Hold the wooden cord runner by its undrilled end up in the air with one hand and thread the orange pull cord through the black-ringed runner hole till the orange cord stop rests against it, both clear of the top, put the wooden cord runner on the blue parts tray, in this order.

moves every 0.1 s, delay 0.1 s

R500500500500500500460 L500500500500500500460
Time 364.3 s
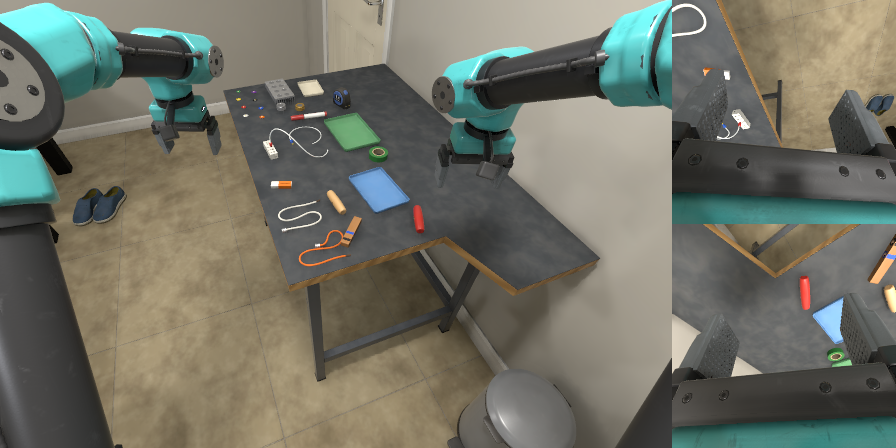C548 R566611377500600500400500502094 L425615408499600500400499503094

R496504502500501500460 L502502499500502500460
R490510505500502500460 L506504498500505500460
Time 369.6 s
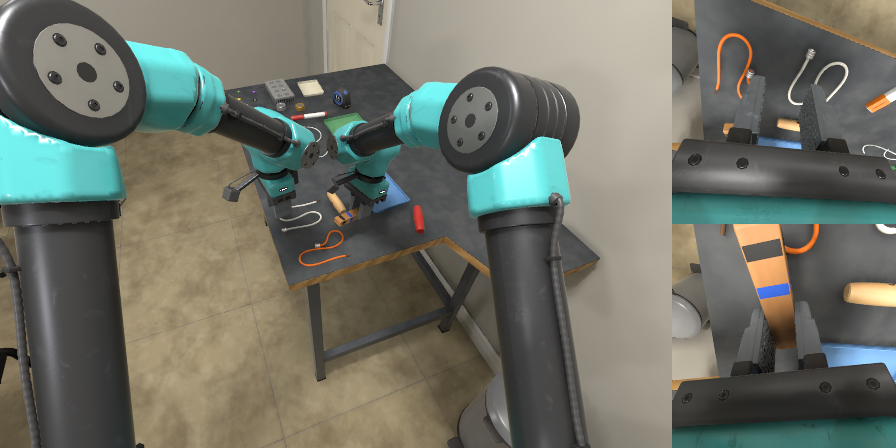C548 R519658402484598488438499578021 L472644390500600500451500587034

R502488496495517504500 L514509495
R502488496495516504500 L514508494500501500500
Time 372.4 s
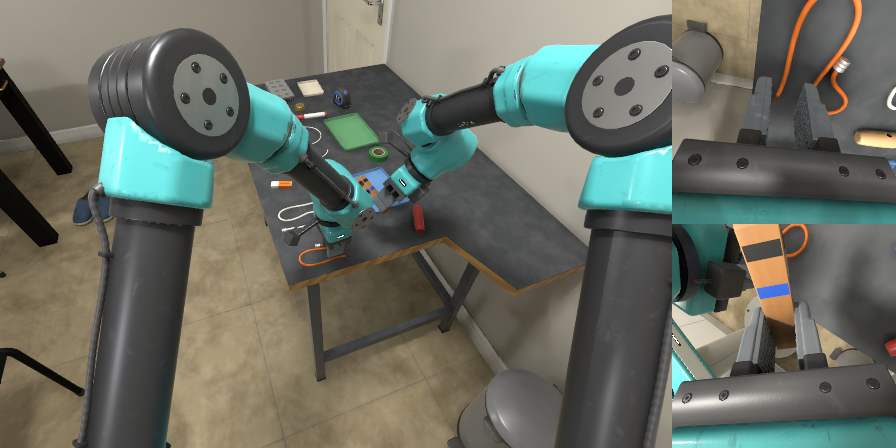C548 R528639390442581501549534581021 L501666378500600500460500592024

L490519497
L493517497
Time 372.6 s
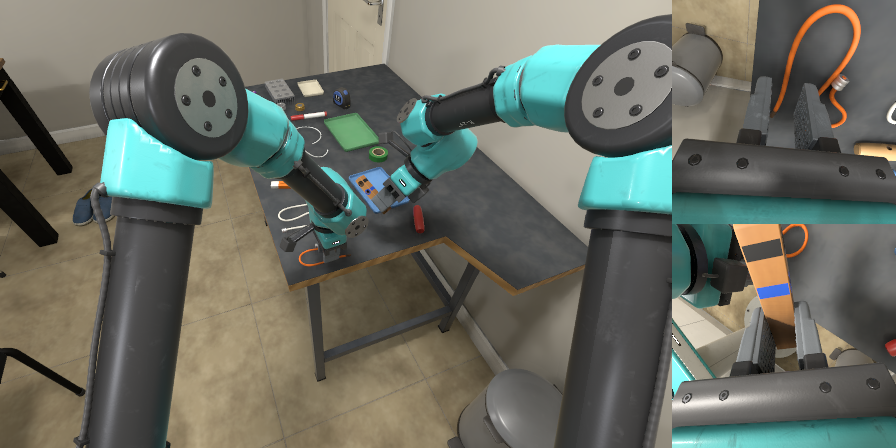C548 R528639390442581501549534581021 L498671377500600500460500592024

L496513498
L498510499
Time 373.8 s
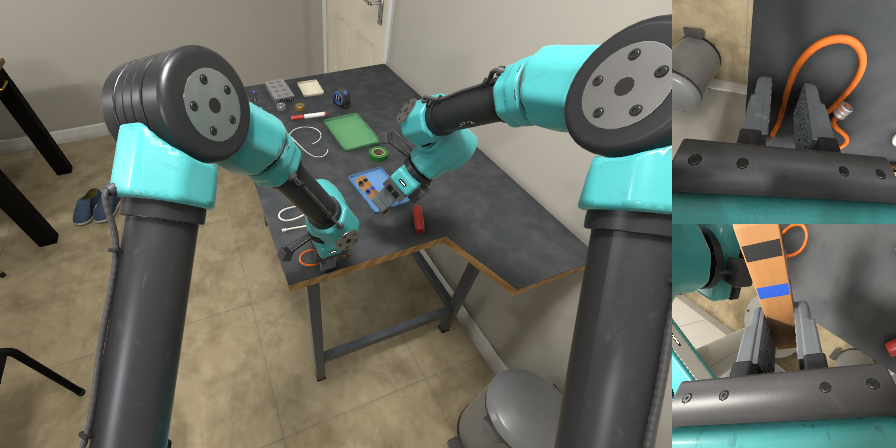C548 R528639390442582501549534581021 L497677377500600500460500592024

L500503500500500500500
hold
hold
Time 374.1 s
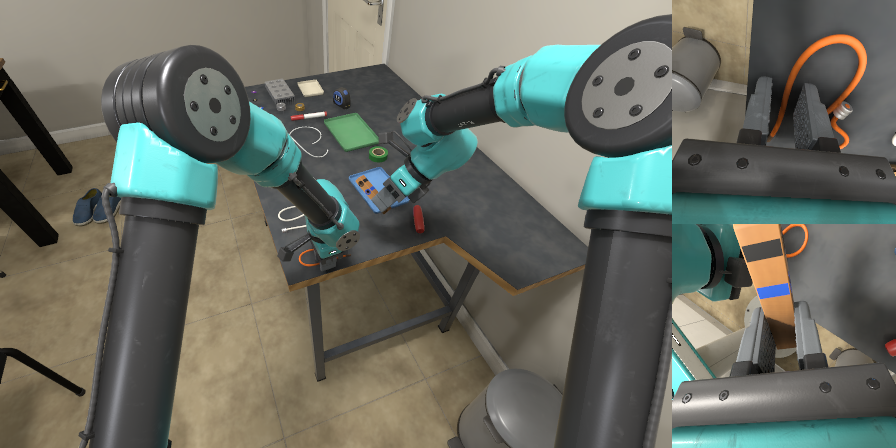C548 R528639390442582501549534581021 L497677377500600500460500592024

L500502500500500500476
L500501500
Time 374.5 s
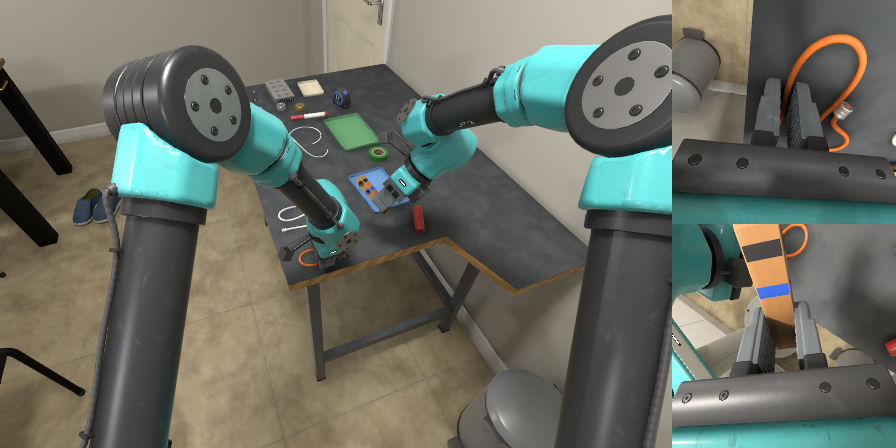C548 R528639390442582501549534581021 L497677377500600500460500592006

hold
hold
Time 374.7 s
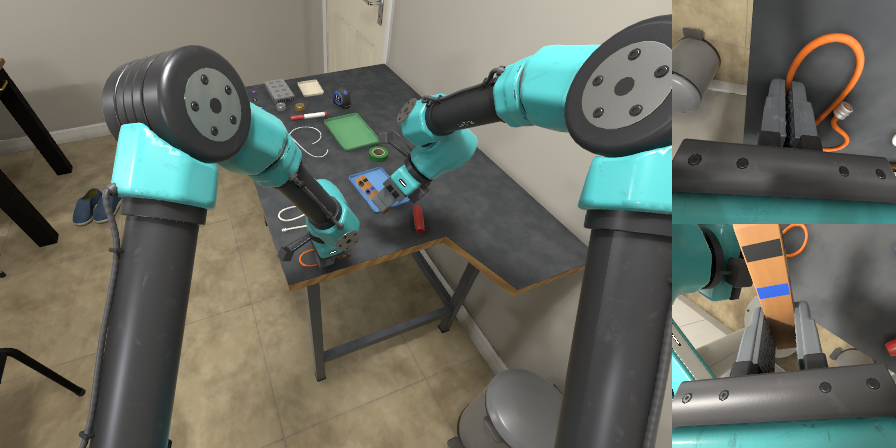C548 R528639390442581501549534581021 L497677377500600500460500592004

R499500500 L500495500
R497500501 L500489500499499499500
R495500502 L499482500497498498500
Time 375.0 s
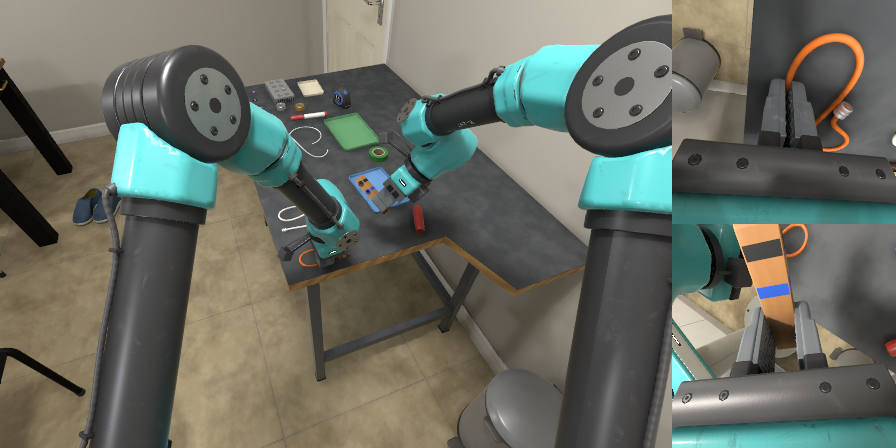C548 R528639390442581501549534581021 L497676377500600500460500592004

R494500502 L498478500494497497500
R494500501 L497477500491495495500
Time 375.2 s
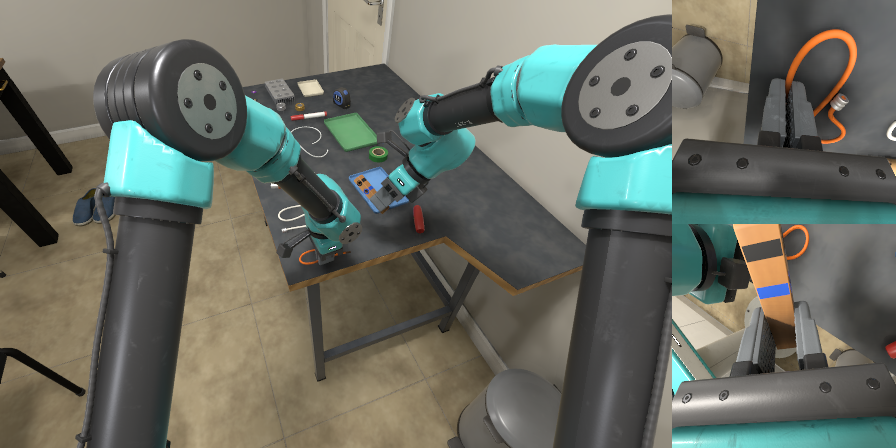C548 R527639391442582501549534581021 L497673377501600498459502591004

R493500502 L497478500488493494500
R493500502 L497479500486492493500
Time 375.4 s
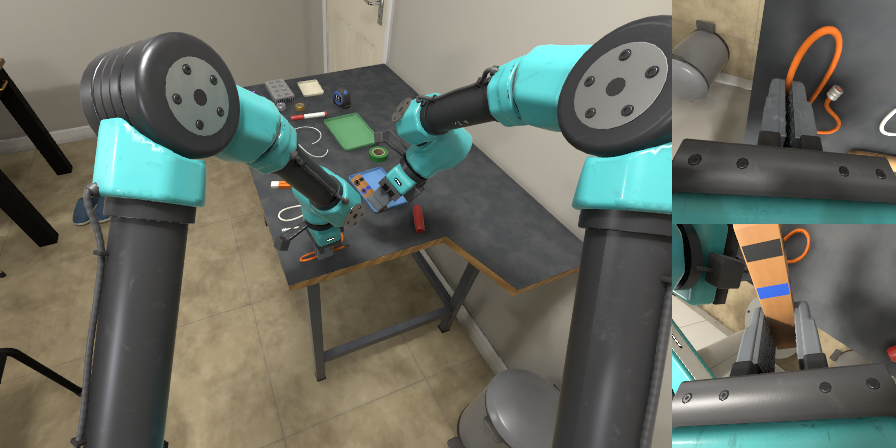C548 R526639391442582501549534581021 L496668377505600492456509589004

R493500502 L497479500485492492500
R493499502 L497478501485491491500
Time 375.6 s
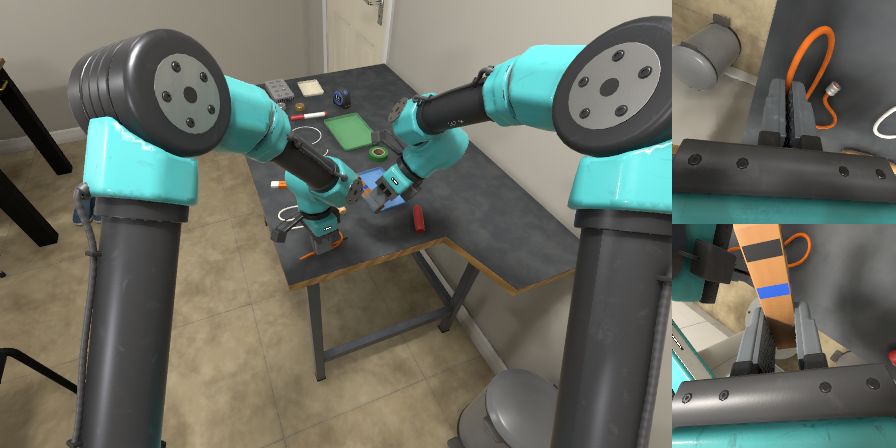C548 R524639391442582501549534580021 L495663377511598483451520585004

R493499503 L496478501485491492500
R493500503 L496479501485492492500
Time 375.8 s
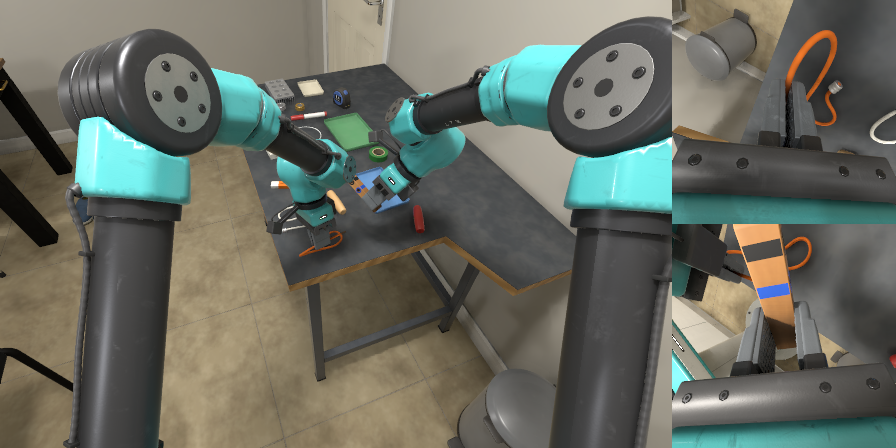C548 R523639392442582501549534580021 L494658377519595473447533579004

R493500502 L496479501485492492500
R494500502 L497478501485492492500
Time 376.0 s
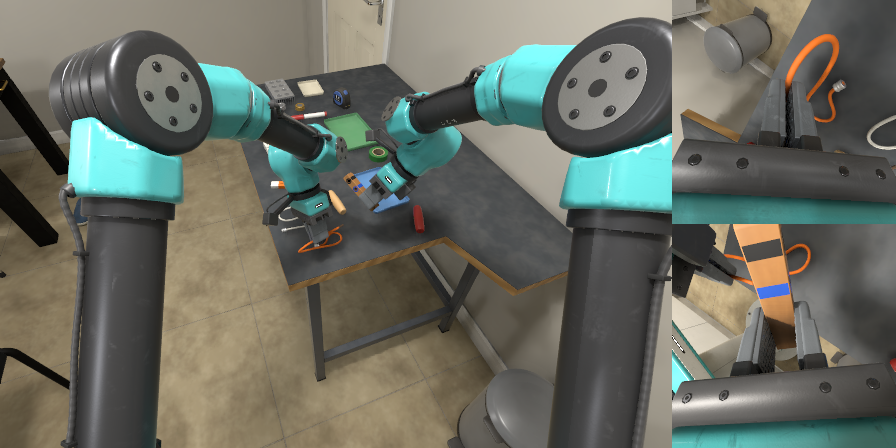C548 R521639392442582501549534581021 L494653377526590464445544571004

R494500502 L497478502486492492500
R493500502 L496478502486492491500
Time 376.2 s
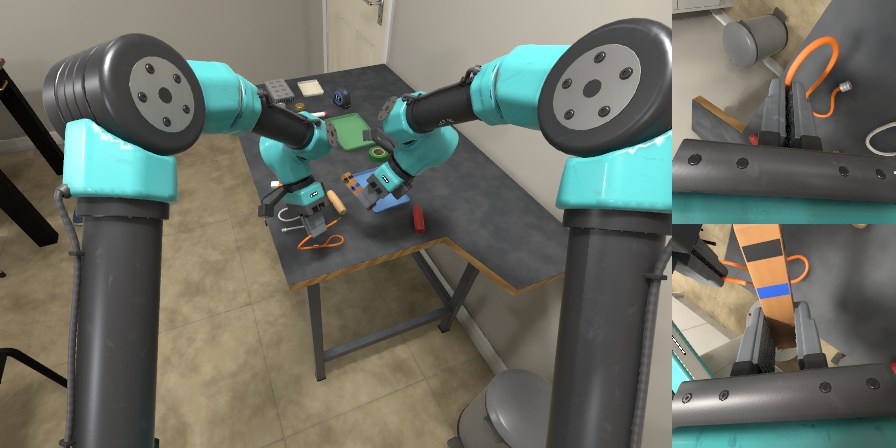C548 R520639393442582501549534581021 L493649377534584457444555562004

R493500502 L496478502485492491500
R493500502 L496478502485492492500
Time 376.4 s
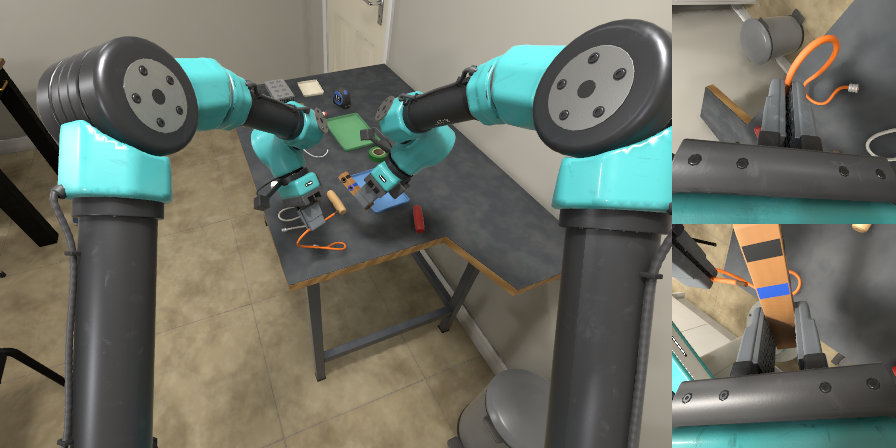C548 R518639393442582501549534580021 L492644378542576451444564552004

R493500502 L494479503486492492500
R493500502 L492480504486492492500
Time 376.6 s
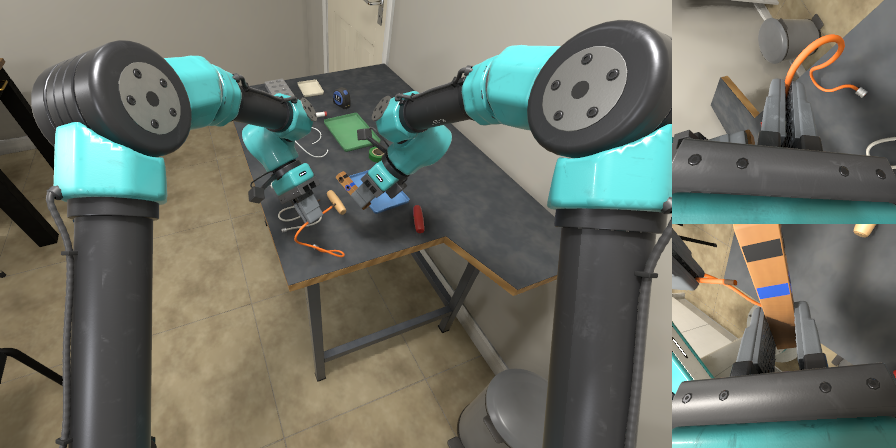C548 R517639394442582501549534580021 L491639378549568445445573541004

R494500502 L491481505486492492500
R493500502 L491480505485492492500
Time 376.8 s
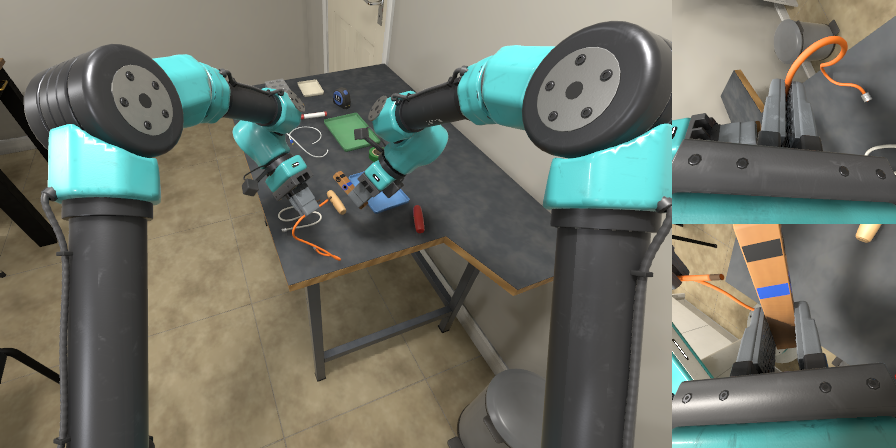C548 R515639394442582501549534581021 L490634379557559442448580530004

R493500502 L491480505485492492500
R493500502 L491482506486492492500
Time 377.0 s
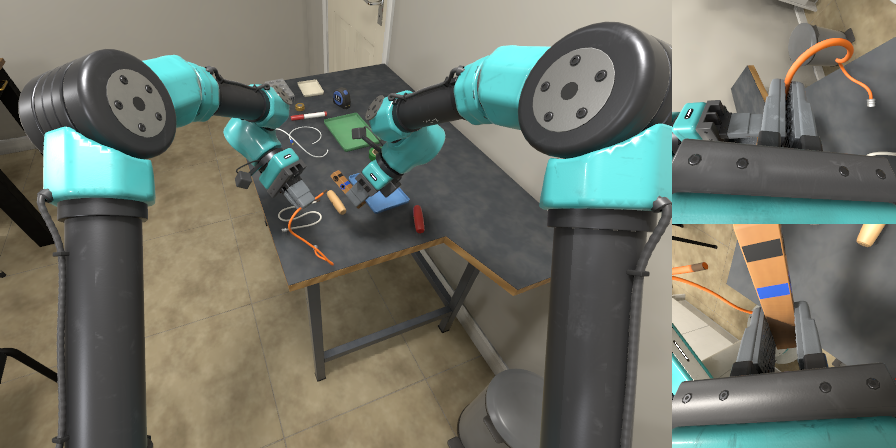C548 R514639395442582501549534581021 L488630380564549440451585518004

R493500502 L493483506486492492500
R493500502 L499488506486491492500
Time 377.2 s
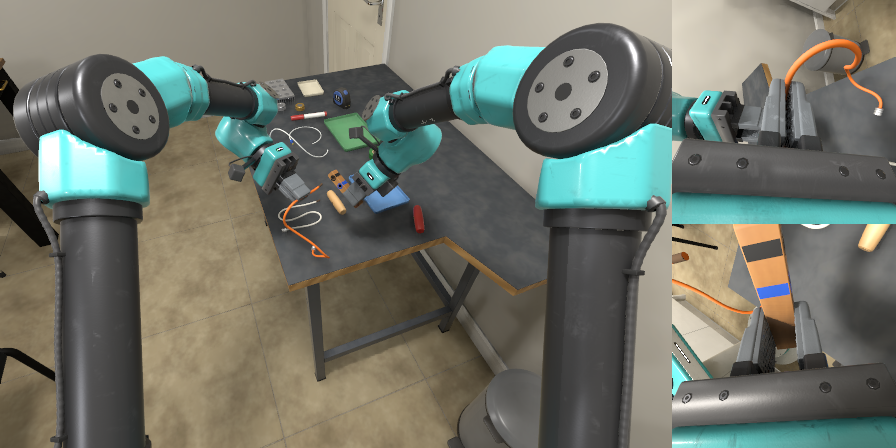C548 R512639395442582501549534580021 L486626381570538440455589505004

R494500502 L505493506487492493500
R495500502 L507498505490494494500
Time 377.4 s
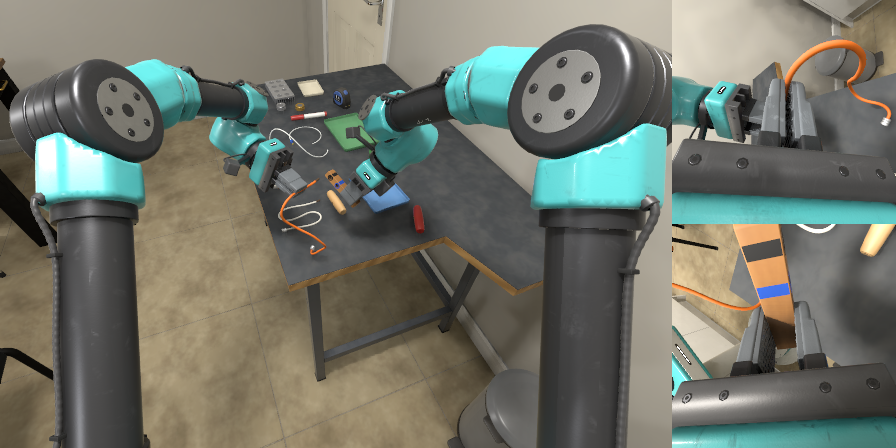C548 R511639395442582501549534581021 L485623382576528441461592493004

R497499501 L507501503493496496500
L504501501496498498500
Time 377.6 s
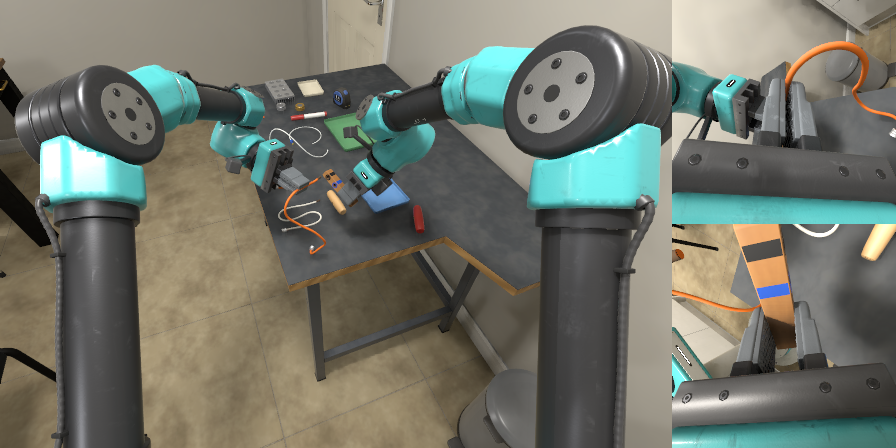C548 R510639396442582501549534581021 L487622384580520443466593484004

R500500500
hold
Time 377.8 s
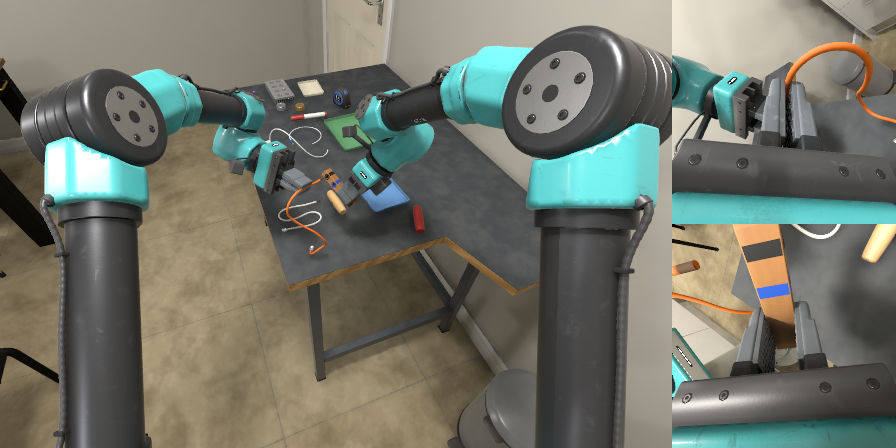C548 R509639396442582501549534581021 L488623384581517443467592481004

hold
hold
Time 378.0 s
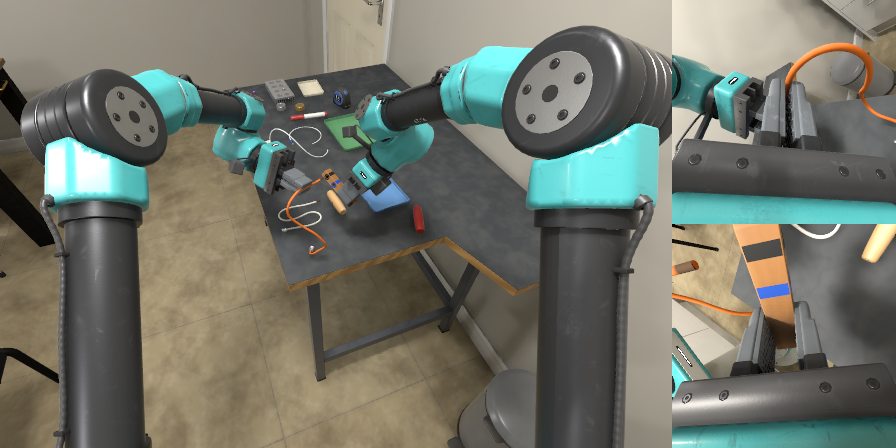C548 R509639396442582501549534581021 L488622384581516443468592480004

hold
hold
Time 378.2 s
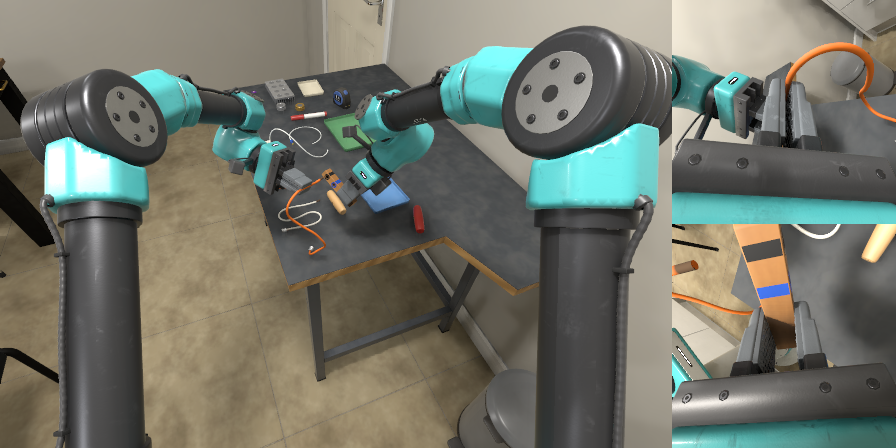C548 R509639396442582501549534581021 L488622384581516443468592480004

hold
hold
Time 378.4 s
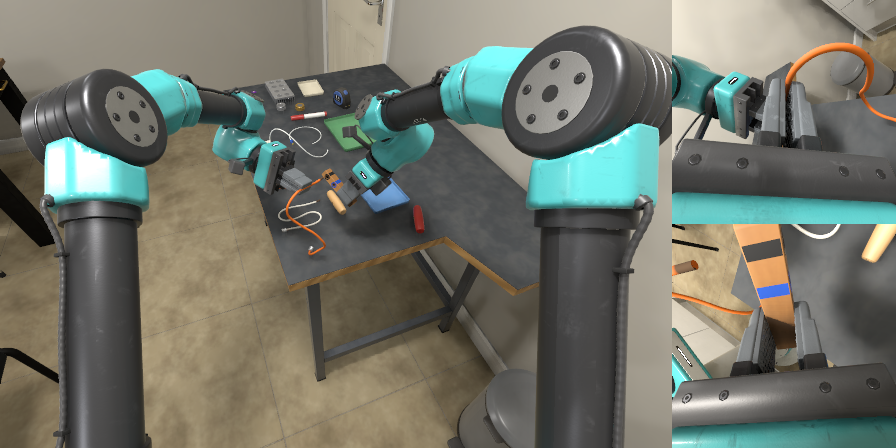C548 R509639396442582501549534581021 L488622384581516443468592480004

hold
hold
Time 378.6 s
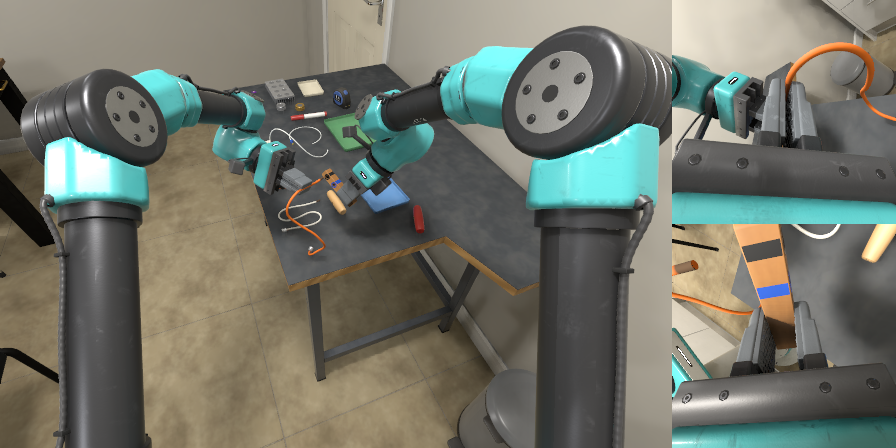C548 R509639396442582501549534581021 L488622384581516443468592480004

hold
hold
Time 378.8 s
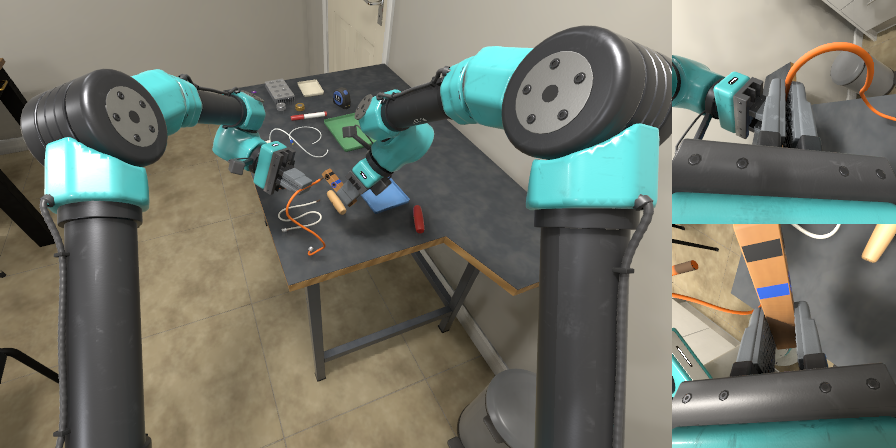C548 R509639396442582501549534581021 L488622384581516443468592480004

hold
hold
